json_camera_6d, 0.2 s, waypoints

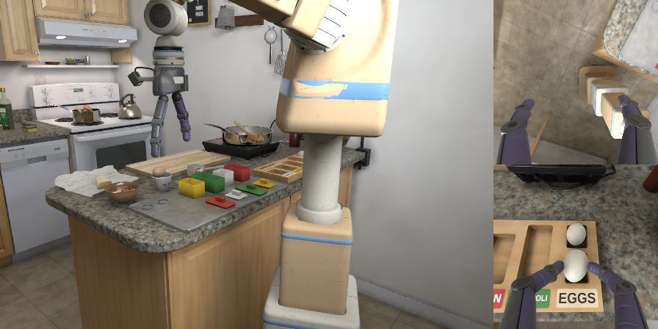R 338 -70 1763, -45 68 58, 65 -19 74, 34, tips 0 -25 146, 0 26 147. L -151 -46 740, -1 96 27, 23 -26 94, 126, tips 0 75 146, 0 -74 147. Base. Camera 1376, 1 -96 -27
{"right": {"position": [0.338, -0.070, 1.763], "rotation": [-0.616, -0.703, 0.356, 0.648, -0.195, 0.736], "gripper": 0.034, "thumb": [0.000, -0.025, 0.146], "index": [0.000, 0.026, 0.147]}, "left": {"position": [-0.151, -0.046, 0.740], "rotation": [-0.973, -0.070, 0.222, 0.232, -0.256, 0.938], "gripper": 0.126, "thumb": [0.000, 0.075, 0.146], "index": [0.000, -0.074, 0.147]}, "base": [0.000, 0.000, 0.000]}

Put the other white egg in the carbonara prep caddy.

{"right": {"position": [0.338, -0.054, 1.768], "rotation": [-0.618, -0.702, 0.354, 0.649, -0.200, 0.734], "gripper": 0.019, "thumb": [0.000, -0.019, 0.144], "index": [0.000, 0.016, 0.144]}, "left": {"position": [-0.151, -0.046, 0.740], "rotation": [-0.973, -0.070, 0.222, 0.232, -0.256, 0.938], "gripper": 0.126, "thumb": [0.000, 0.075, 0.146], "index": [0.000, -0.074, 0.147]}, "base": [0.000, 0.000, 0.000]}
